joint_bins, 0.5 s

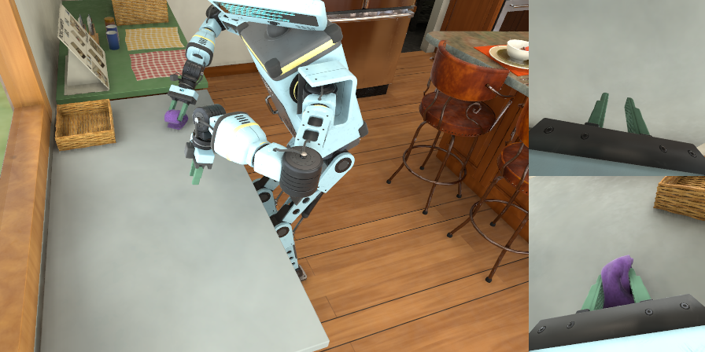R joints 103 77 -111 129 -134 18 24, 435 -235 840, 50 57 -65, 75 -66 0, 38. L joints 112 62 -85 127 76 -86 64, 454 266 940, 26 -1 -97, 3 100 0, 30. Torso joints 410. Base. Camera 596 1180 1741, -28 -70 -65, -94 33 5

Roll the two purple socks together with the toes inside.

149 147 127 143 174 139 89 85 128 128 128 128 128 128 128 69 128 128 128 128
